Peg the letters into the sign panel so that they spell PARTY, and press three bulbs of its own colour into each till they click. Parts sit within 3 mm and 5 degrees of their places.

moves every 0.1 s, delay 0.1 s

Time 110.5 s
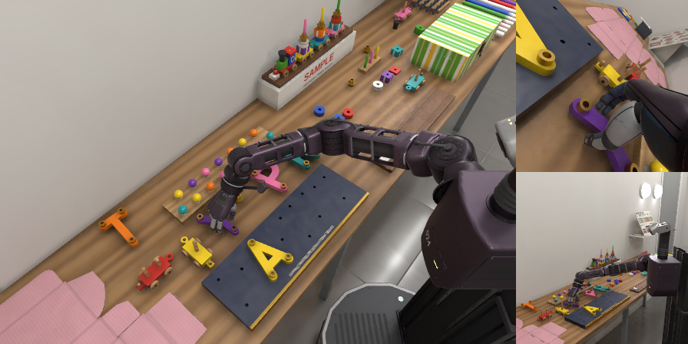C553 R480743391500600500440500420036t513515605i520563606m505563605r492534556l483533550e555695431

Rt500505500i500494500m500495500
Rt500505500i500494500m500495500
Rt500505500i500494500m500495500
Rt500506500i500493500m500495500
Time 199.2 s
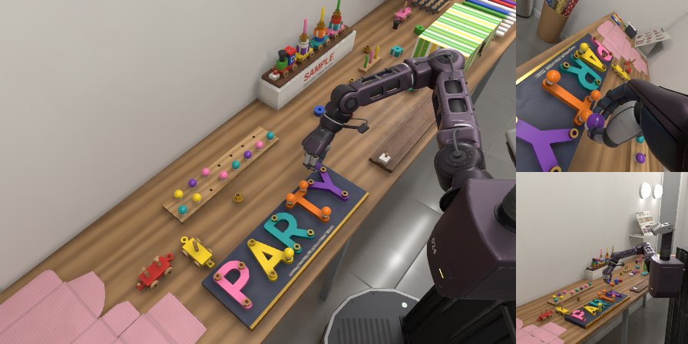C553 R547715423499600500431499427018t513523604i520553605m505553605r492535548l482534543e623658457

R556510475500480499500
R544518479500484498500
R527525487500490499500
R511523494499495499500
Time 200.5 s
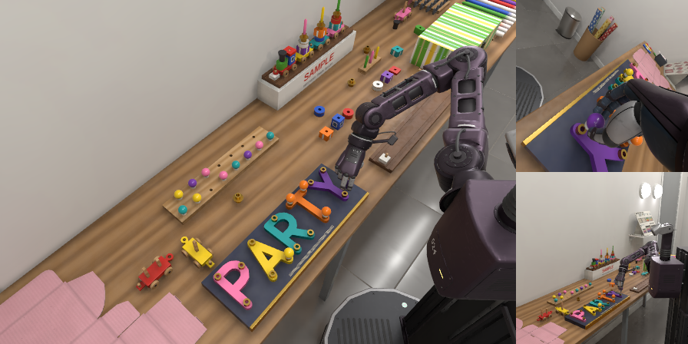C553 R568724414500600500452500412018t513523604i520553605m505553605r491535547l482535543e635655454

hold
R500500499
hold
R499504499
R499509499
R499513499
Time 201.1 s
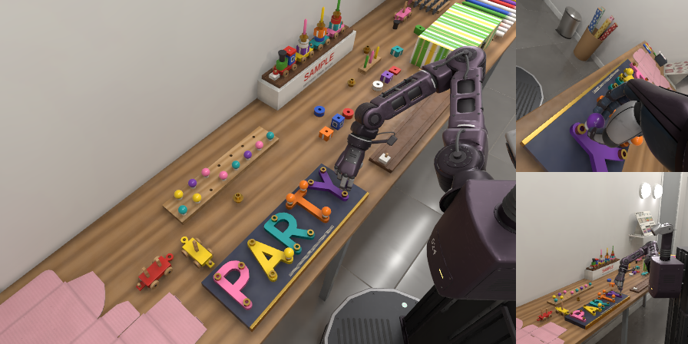C553 R567725414500600500452500412018t513523604i520553605m505553605r491535547l482535543e634655454

R499512499
R499509499
R499504499501500500500
hold
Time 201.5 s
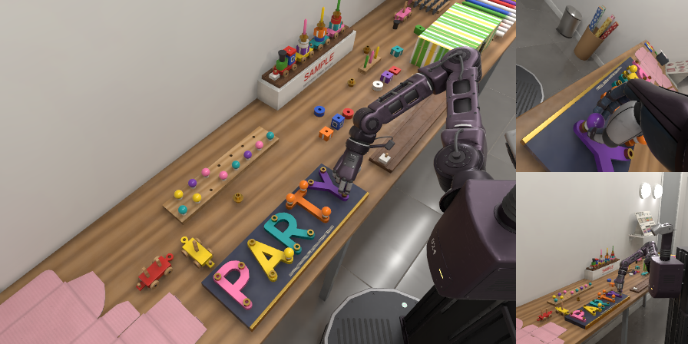C553 R567729414500600500452500412018t513523604i520553605m505553605r491535547l482535543e632656455

R500500498
hold
hold
R499502499
R499504499
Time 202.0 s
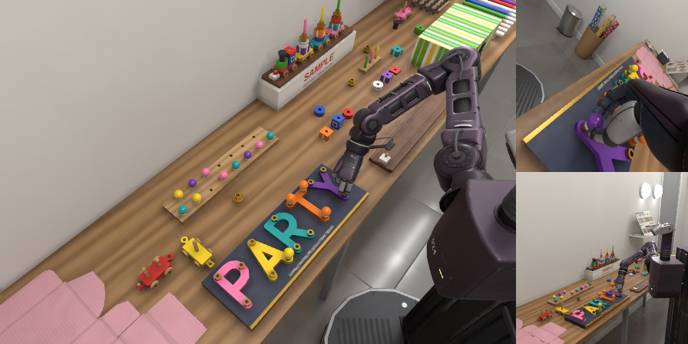C553 R567729414500600500452500412018t513523604i520553605m505553605r491535547l482535543e632656455

R500505499
R500505499
R500505499
R500505499
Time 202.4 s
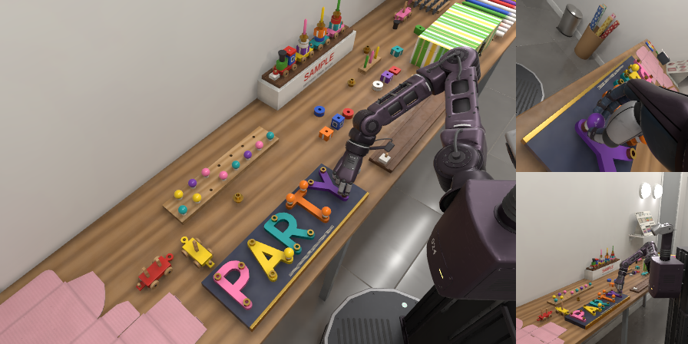C553 R567730414500600500452500412018t513523604i520553605m505553605r491535547l482535543e631656455

R500504499
R500502499
R500499499
R500497499
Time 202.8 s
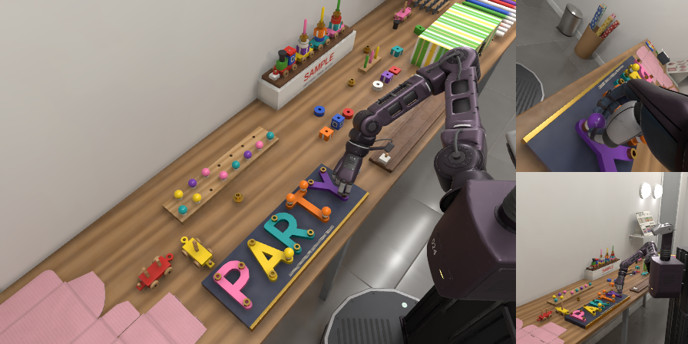C553 R567731414500600500452500412018t512522604i520553605m505553604r491535547l482535543e631656455

R500496499
hold
hold
hold
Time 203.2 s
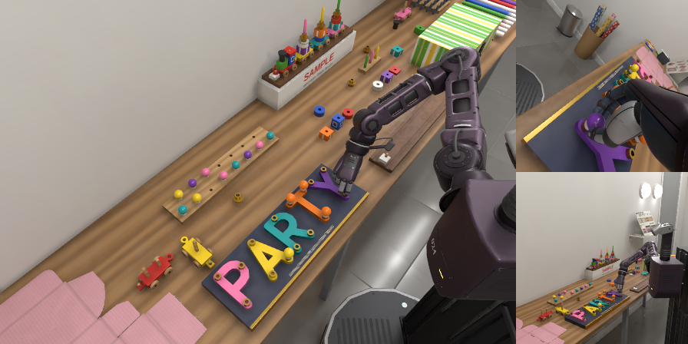C553 R567730414500600500452500412018t512522604i520553605m505553605r491535547l482535543e632656455

hold
hold
hold
R500499498
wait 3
R500501499t500508498i499496499m500497499
R500502499t500499500i500499500m500499500
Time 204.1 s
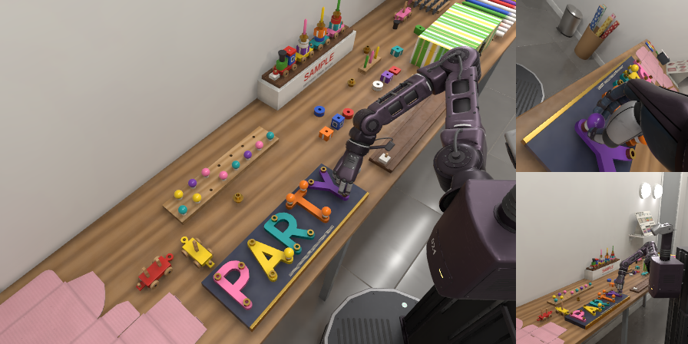C553 R567730414500600500452500412018t512522604i520553605m505553605r491535547l482535543e632656455

Rt500498500i500502500m500502500
R500499499t500496500i500504500m500504500
R500487499t500491500i500512500m500512500r500500501l500500501
R497475501499501500500t500486500i500517500m500517500r500499504l500499503
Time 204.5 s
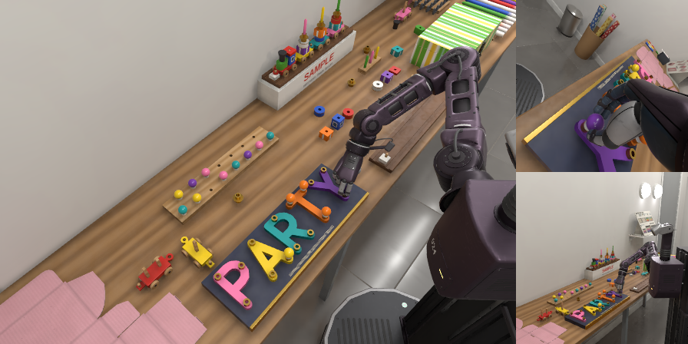C553 R567730414500600500452500412024t512519604i520555605m505555605r491535547l482535543e631656455

R483473512497505502500t500489500r500499503l500499502
R467479524495510504500t500494500r500499505l501499504
R453487534494514505500l500500503
R448493536493516505500r500500504
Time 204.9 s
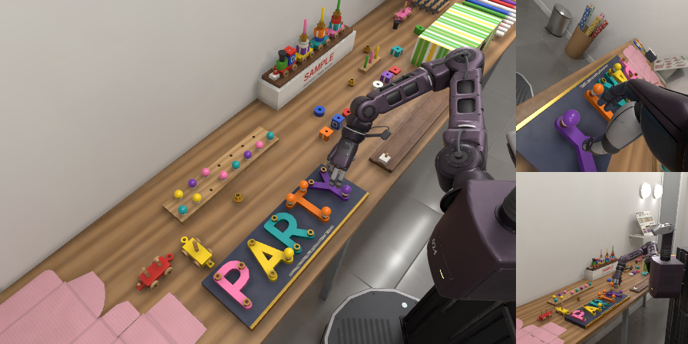C553 R560721419497600496445495417053t512506605i520572605m505572605r491534552l482534547e633656454

R445497535495517505500r500500502l500500501
R444498532497518504500
R442500529499520502500l500500501
R441502527500521500500
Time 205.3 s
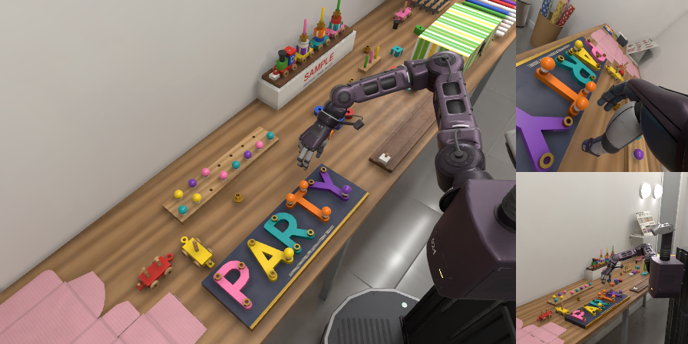C553 R539719432490599491429487431054t512506605i520572605m505572605r491534555l482534549e623661457

R439502526501521498500
R439500525502521497500
R440497525503521495500l501499500e449515496
R441496526504521494500e446512491
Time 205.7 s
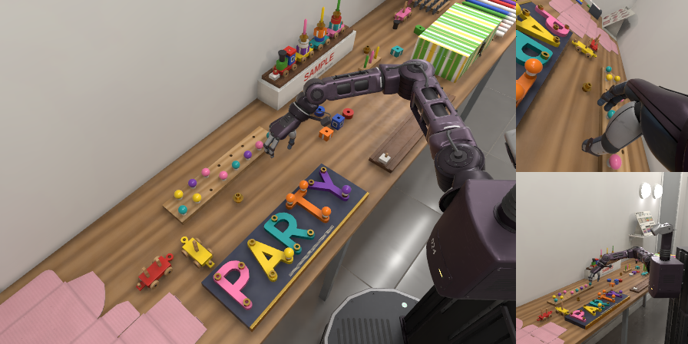C553 R517720442492599494413490452054t512506605i520572605m505572605r491534555l481534549e607667458

R444501526505519494500e444509487
R450510523504517494500l500500501
R465519516503512496500
R482524508
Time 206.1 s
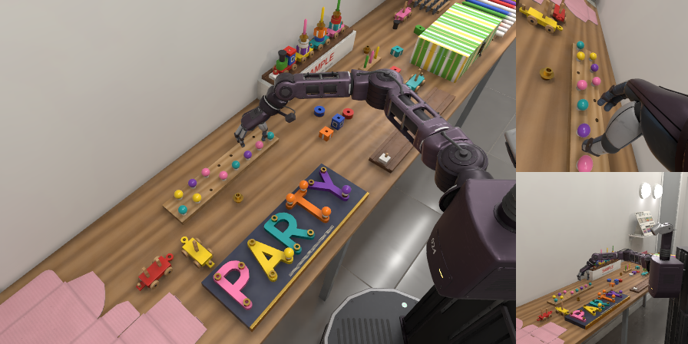C553 R497721452499600498404499474054t512506605i520572605m505572605r491534555l482533550e587671453

R495519502502502500500
hold
R501501499
hold
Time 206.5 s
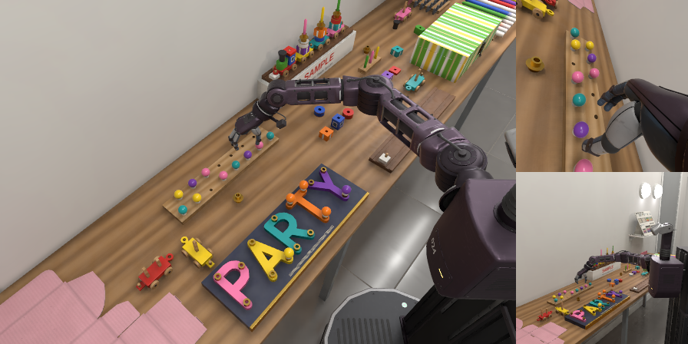C553 R494727453500600500403500477054t512506605i520572605m505572605r491534555l482533550e581674450

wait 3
R501499499
hold
hold
R501507499t501505500i500495500m500495500
R501515499
R501521499i500495500m500495500
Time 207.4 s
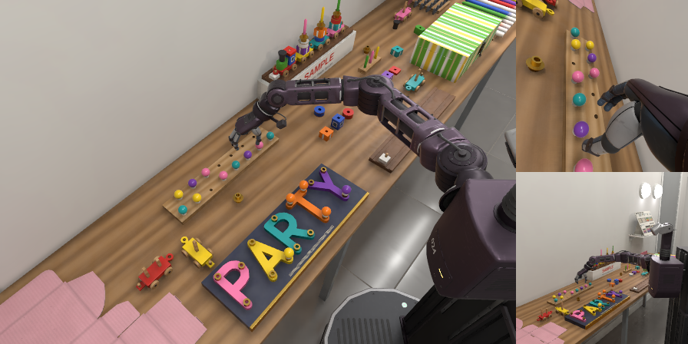C553 R494728453500600500403500477052t512507605i520571605m505571605r491534555l482533550e581674450

R501521499t500504500i500495500m500495500
R501519499t500504500i500495500m500495500
R501516499t500504500i500495500m500496500
R501510499t500504500i500495500m500496500
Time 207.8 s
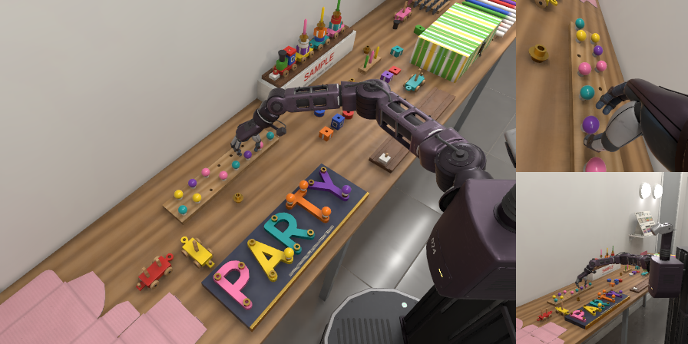C553 R494736453500600500403500477039t513513605i520564605m505564605r491534555l482533550e580677449

Rt500504500i500495500m500496500
Rt500504500i500495500m500496500
Rt500505500i500495500m500496500
Rt500505500i500495500m500496500
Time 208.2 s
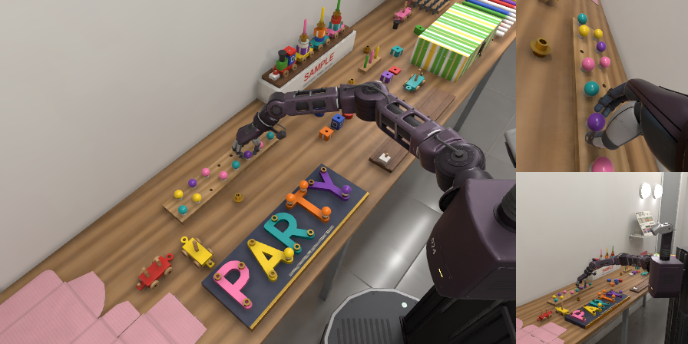C553 R494738453500600500403500477029t513517605i520558605m505559605r491534555l482533550e580679449

Rt500505500i500495500m500496500
Rt500505500i500494500m500496500
R501493499t499500500i499499500m500496501
R501482499t500505499i499497499m500499500
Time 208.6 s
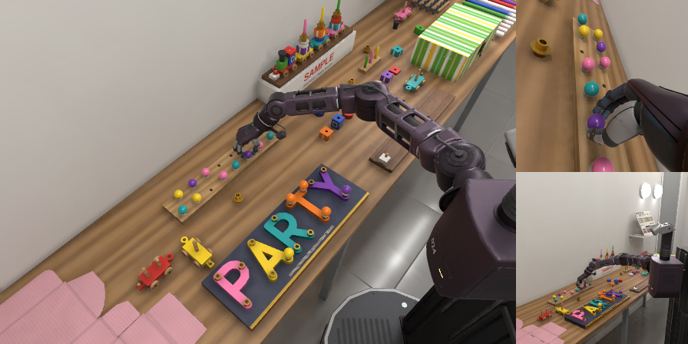C553 R494738453500600500403500477021t513521605i521553606m505555605r491534555l482533550e580679449

R502469499t501512497i499495498m500497498r500500498l501500498
R505458498t502518495i499492498m500495497
R513456495i499492497m500494497r500500497l501500498
R524458492500499500500i498491497m500492497l501500498
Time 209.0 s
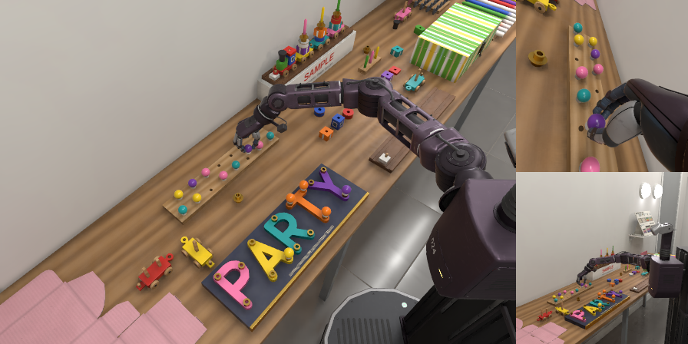C553 R495729453500600500403500477019t513522605i520553606m505554605r491534554l482533549e582675451

R537468488500498500500i498490497r500500498
R547479485500497500500i498491497r500500498l500500498
R554491484500497499500
R556497483499497499500m500493497r500500498l500500498
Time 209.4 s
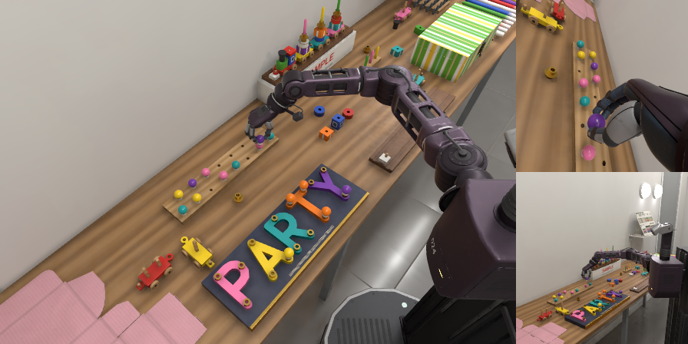C553 R506716450499600501403499475018t513523605i520552606m505554605r492534551l483533547e595669456

R557498482499497499500
R557499482499497499500r500501498l500501498
R557499482500497499500e552487497
R557500482500497499500
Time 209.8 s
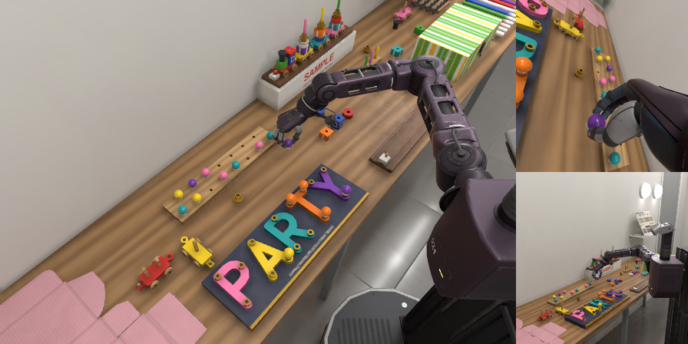C553 R528715444499600501404500472018t513522605i520552605m505554605r492534549l482534544e615663458

R553504483499497500500
R549513484499497499500t502516495r500501499l500501499
R537520487
R523525492
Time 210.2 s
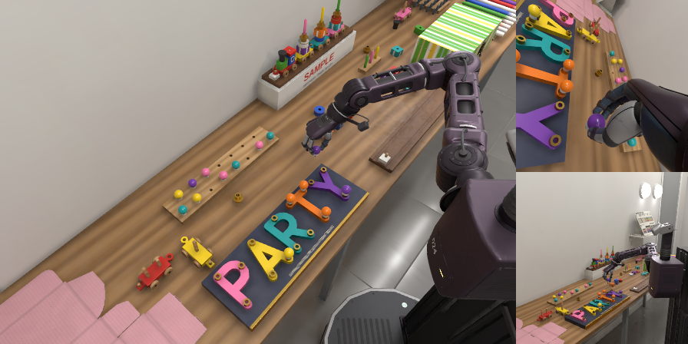C553 R548717438499600501405499468018t513522605i520552605m505554605r492535548l482534543e634659455

R509520496499499500500
R502512499
hold
R500500499500500499500
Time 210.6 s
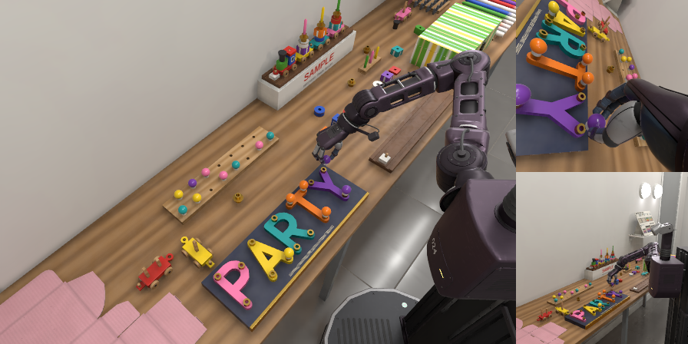C553 R554724436499600500406499467018t513522604i520552605m505554605r492535548l482535543e637657454

hold
hold
R499506498
R498512497
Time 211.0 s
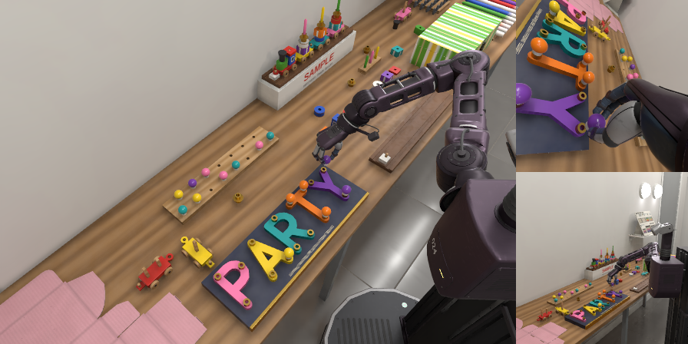C553 R554724437500600500406500467018t513522604i520552605m505554605r492535548l482535543e637657454

R498514497
R498511498
R500507499
hold
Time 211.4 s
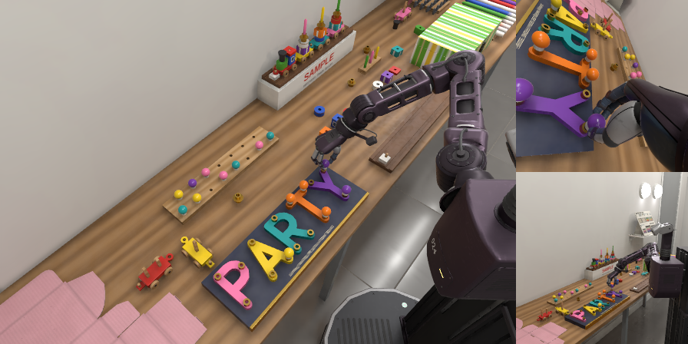C553 R554728436500600500406500467018t513522604i520552605m505554605r492535548l482535543e635658454

hold
hold
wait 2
R499500499
R498500499
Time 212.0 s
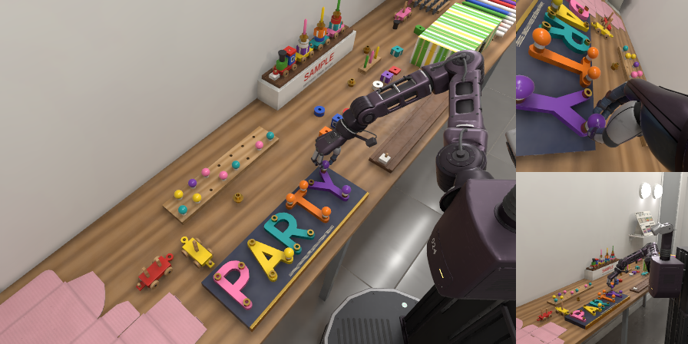C553 R554729436500600500406500467018t513522604i520552605m505554605r492535548l482535543e635658454

hold
hold
hold
R500502499
R500504499
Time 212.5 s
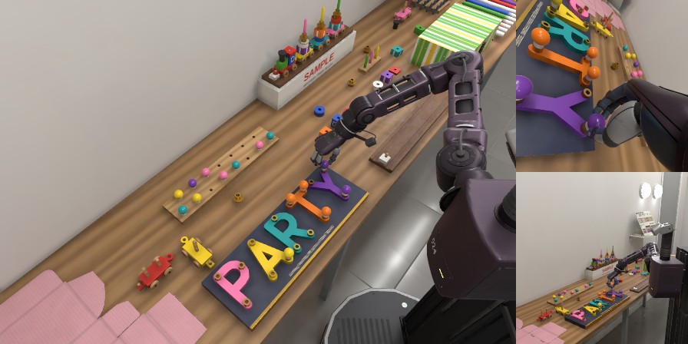C553 R553729436500600500406500467018t513522604i520552605m505554605r492535548l482535543e634658454

R499506499
R499505498
R499505498
hold
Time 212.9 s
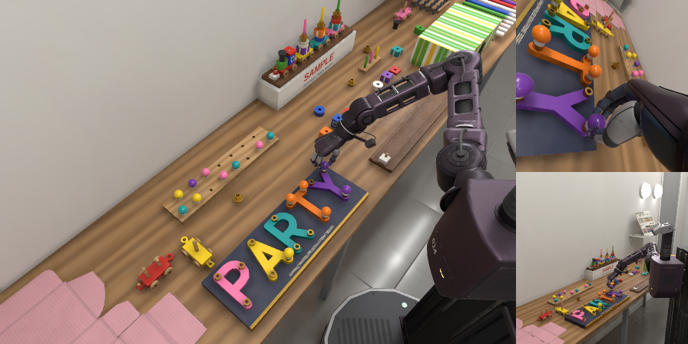C553 R553731436500600500406500467018t512522604i520552605m505553604r492535548l482535543e634658455

hold
R500503499
R500500499e504502500
R500497499e503504499
R499496499
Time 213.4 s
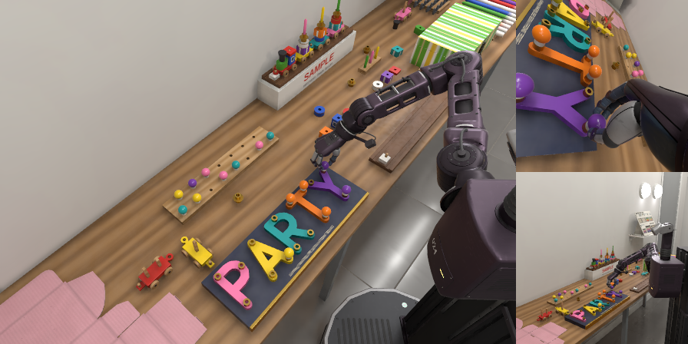C553 R553731436500600500406500467018t512522604i520552605m505553604r492535548l482535543e634658455

hold
hold
hold
Rt503517496i499492498m500494498r500501499
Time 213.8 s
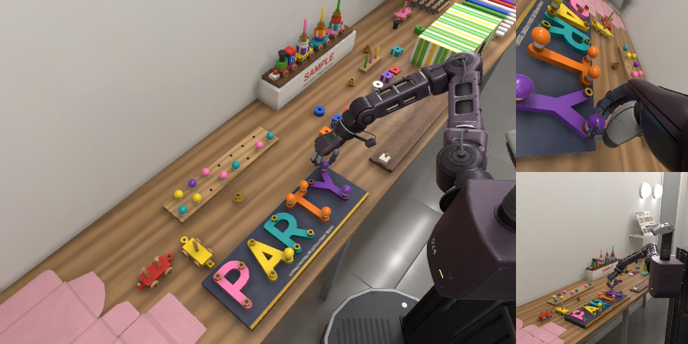C553 R553730436500600500406500467018t512522604i520552605m505553604r492535548l482535543e634659455

hold
hold
R500501499t501508498i499495499m500496499
R500502499t500499500i499500500m500499500r500499500
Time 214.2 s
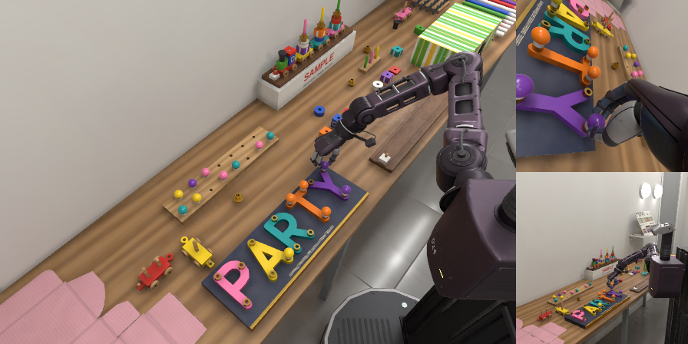C553 R553730436500600500406500467018t513523605i521553606m505554605r492536547l482535543e634659455

Rt500497500i500502500m500502500
R500499498t500496499i500504499m500504499
R500487498t500491499i500513499m500511499r500500501l500500501
R498475500t500485500i500518500m500516500r500499503l501498503
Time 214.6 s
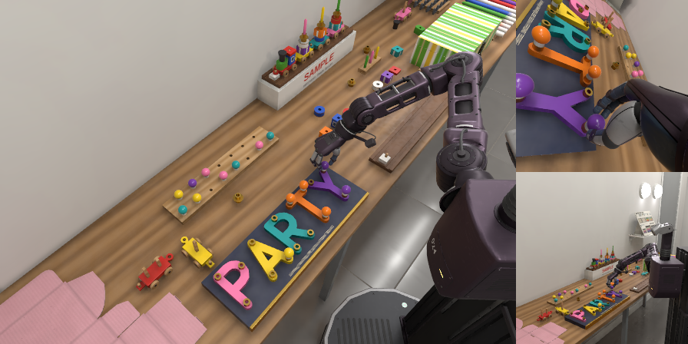C553 R553730436500600500406500467026t513519604i520556605m505557605r492535547l482535543e634659455

R488468510501502500500t500489500r500499506l500499503
R476471521500504500500l501498503
R463481533500505500500t500499500l500499504
R456492539500506500500r500499502
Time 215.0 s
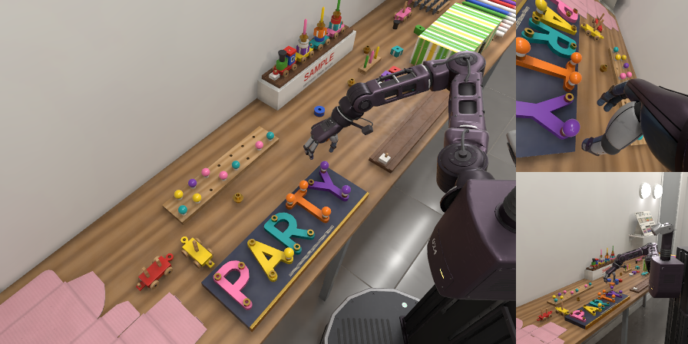C553 R550720440500600500405500469053t513507604i520572606m505571605r492534552l482533546e634659454

R453498543500507500500r500500502
R453500543501507501500l500500501
R453500543501507501500r500500501
R453501543501507501500
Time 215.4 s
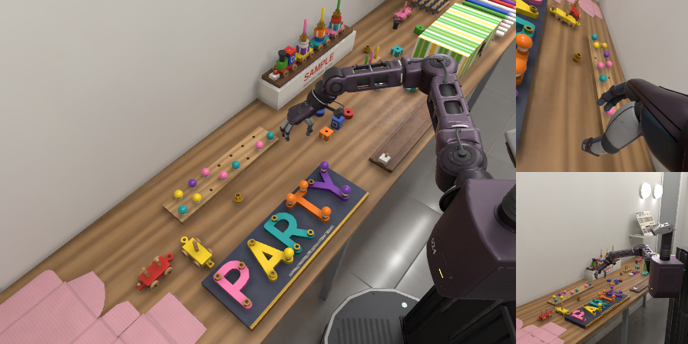C553 R531718457500600499403500478053t513506604i520572606m505572605r492534555l482533549e620663457

R455506541501507500500l501500501
R459514537501506500500
R472521526502505500500
R486524514
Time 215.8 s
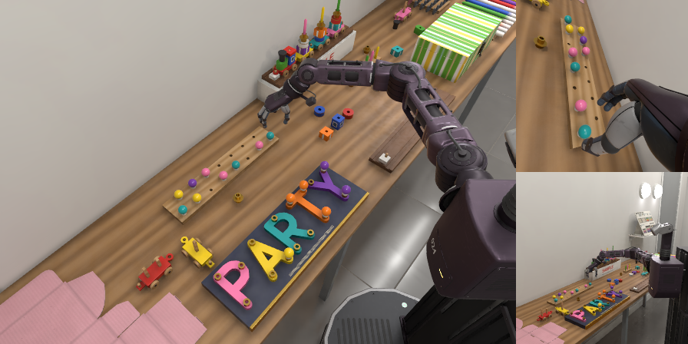C553 R514721472500600499401500486053t513506604i520572606m505572605r492534555l482533550e601668457

R496518505
hold
hold
hold
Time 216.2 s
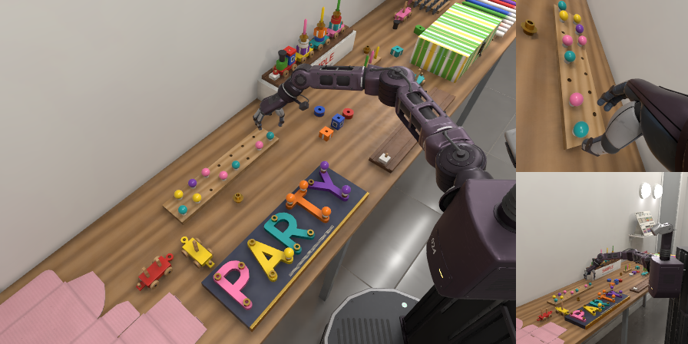C553 R512727474500600500401500487053t513506604i520572606m505572605r492534555l483533550e595671456

hold
hold
hold
R501499499
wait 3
R500507498t500505500i499497499m500495500
R500515498
R500521498t500505500i500495500m500495500e495503498
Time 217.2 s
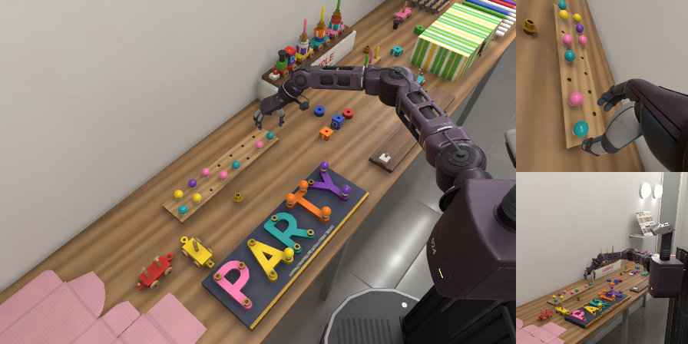C553 R512728475500600501401500487052t513507604i520572605m505571605r492534555l483533550e596671456

R501521499t500504500i500495500m500495500
R501519499t500504500i500495500m500495500
R501517499t500504500i500495500m500495500
R500510499t500504500i500495500m500496500
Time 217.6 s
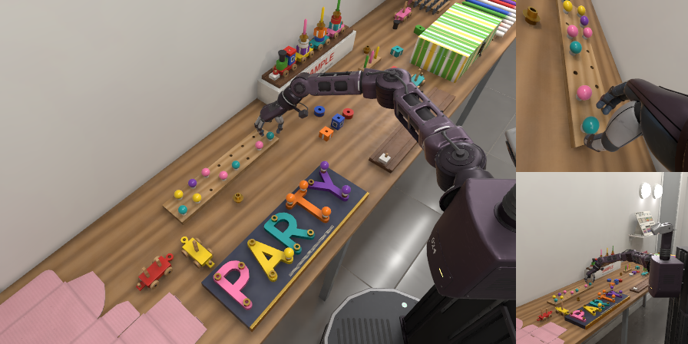C553 R512736474500600500401500487039t513513604i520565605m505564605r492534555l483533550e594673455

Rt500504500i500496500m500496500
Rt500504500i500496500m500496500
Rt500504500i500496500m500496500
Rt500504500i500496500m500496500
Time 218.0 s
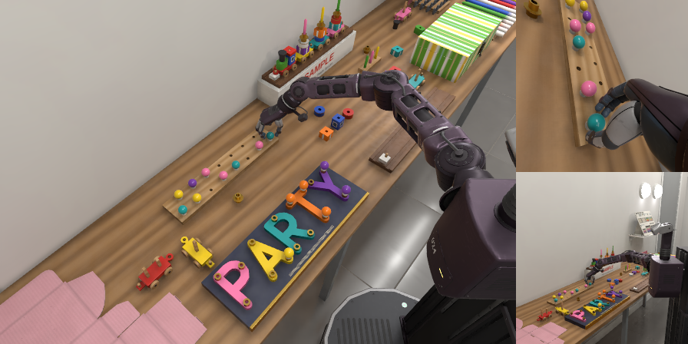C553 R512739474500600500401500487029t513518605i520560605m505559605r492534555l483533550e593674455

Rt500504500i500496500m500496500
Rt500505500i500496500m500496500
R501492499t499500500i500496500m501500500
R501480499i500495500m500501500
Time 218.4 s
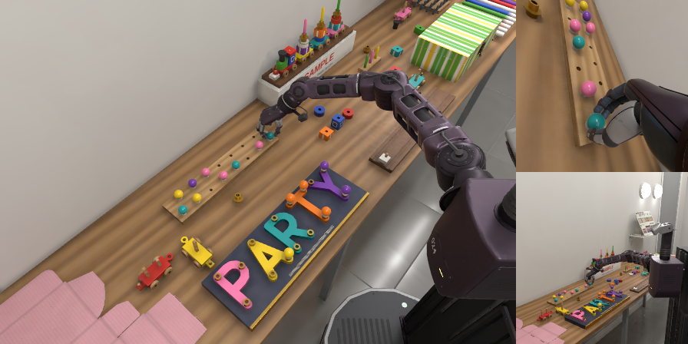C553 R512738474500600501401500487021t513521605i520555605m505555605r492534555l483533550e593674455

R501466497500499500500t500506499i500499500m500497499
R502456493499498500500t501513497i499498499m500494498r500500498l500500498
R504454483500494500500t502512498m500495499
R508460470500489500500t502511497i499496498m500495498r500500497
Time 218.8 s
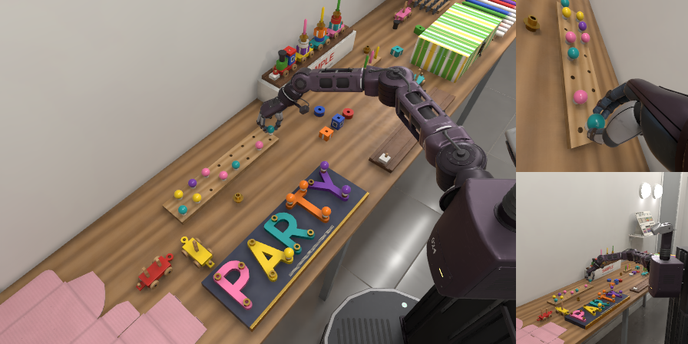C553 R512728474500600500401500486020t513522605i520554606m505555605r492534555l483533550e596670456

R512471458500484500500t501511497i499495498m499494498l501500498
R515484449500481500500t501512496i499494498m499493497r500500498
R516493444499479500500t501514496i499493498m500492497r500500498l501500498
R516498442499478500500r500500498l500500498
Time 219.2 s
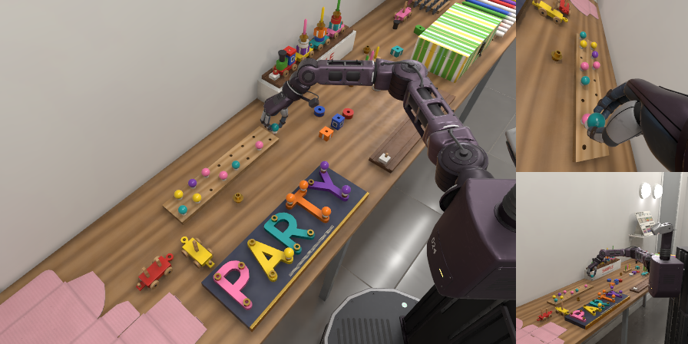C553 R515717463500600501404500472019t513523604i520554605m505555605r492534552l483533547e603667457

R516499442499478499500r500500498l500500498
R516500443500478499500r500500498l500500498
R517500443499478499500
R517500442499478500500
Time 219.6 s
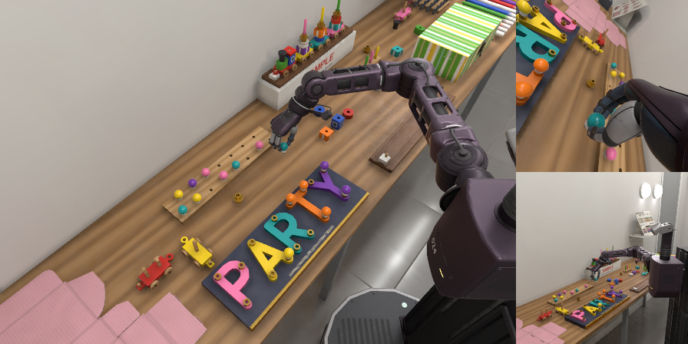C553 R522715440500600501417500444019t514523604i520554605m506554605r492533549l483533545e606666458

R516500442499478500500r499501499l500501499
R516500442499478500500
R516500442500478499500
R516499442500478499500
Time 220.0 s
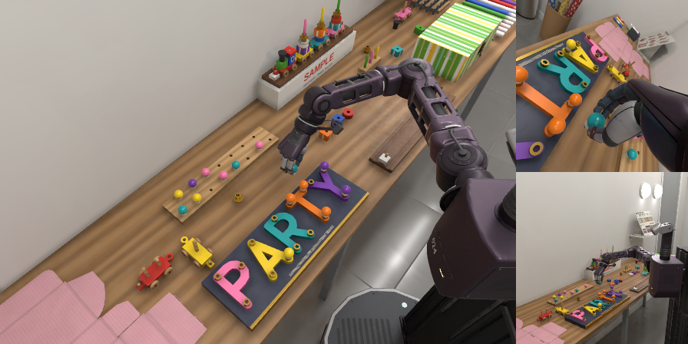C553 R529715418499600501436500423019t514523604i520554605m506554605r492534548l482533544e605666457

R515499442499478500500e477504497
R516499442499478500500t500514496r500501499l500501500e474503496
R515504445499479500500
R515511448500480499500
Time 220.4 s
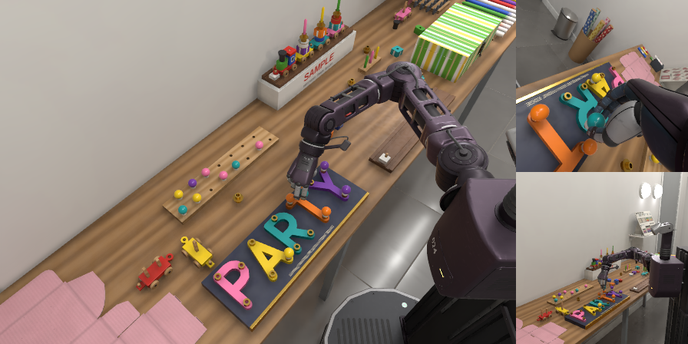C553 R535715397499600500460500408019t513523604i520554605m506554605r491534548l482534543e597668456

R512519458500484499500
R508524474500490500500
R504521489
R502512497
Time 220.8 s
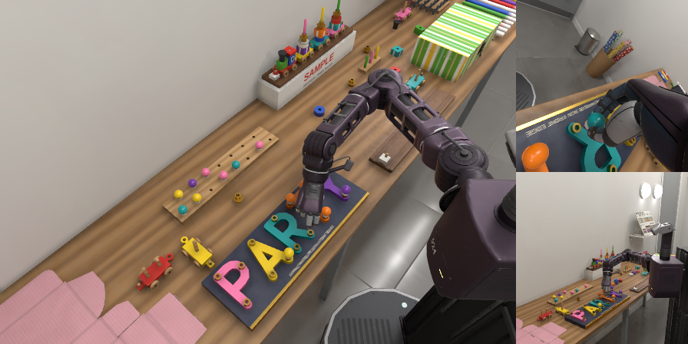C553 R540721381500600501481501402019t513523604i520554605m506554605r492535547l482535543e586672453

R500504499
hold
hold
R501502499499500502500
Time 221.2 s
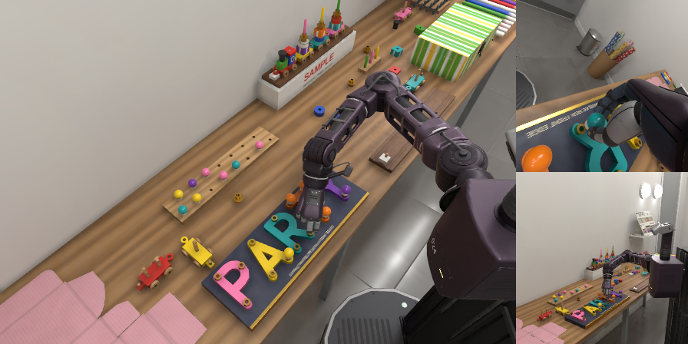C553 R540724381500600500482500402019t513523604i520554605m506554605r492535547l482535543e586673452

R501505499499500503500
R501508500500500504500
R501509500500500504500
R501510499
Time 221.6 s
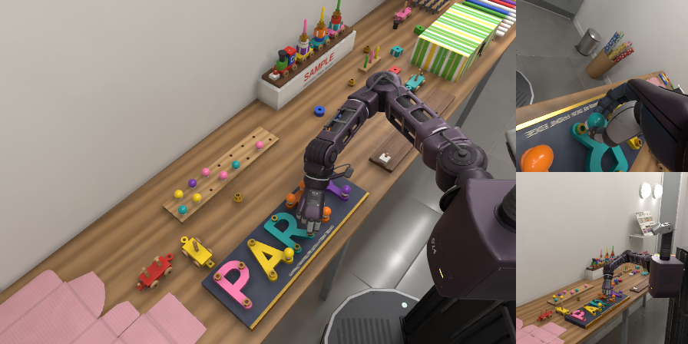C553 R540726381497600499482499402019t513523604i520554605m506554605r492535547l482535543e587673453

R501508499
R500505499
hold
hold
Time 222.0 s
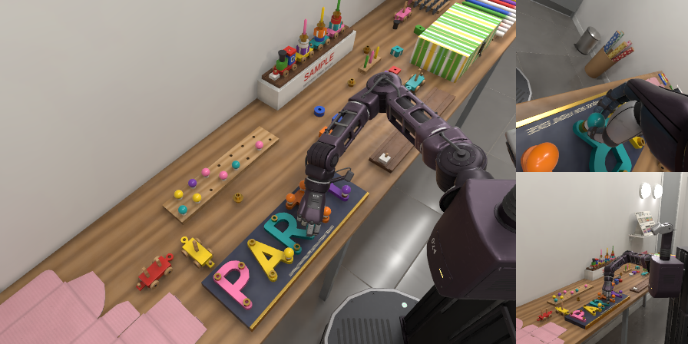C553 R540729381494600499482498402019t513523604i520554605m506554605r492535547l482535543e588674453

hold
R500502499
R500504499
R500505499
R500505499
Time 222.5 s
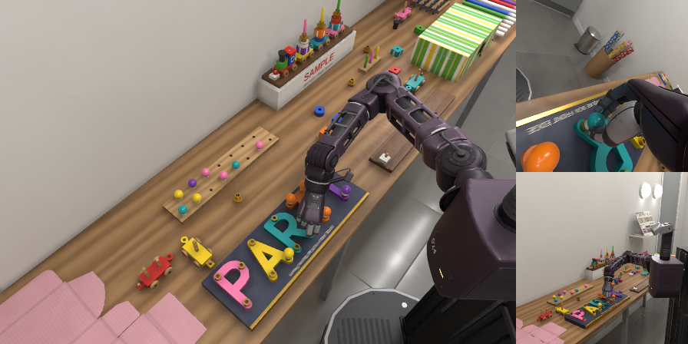C553 R540730381494600499482498402019t513523604i520554605m506554605r492535547l482535543e587674453

R501505499
hold
hold
R500503499
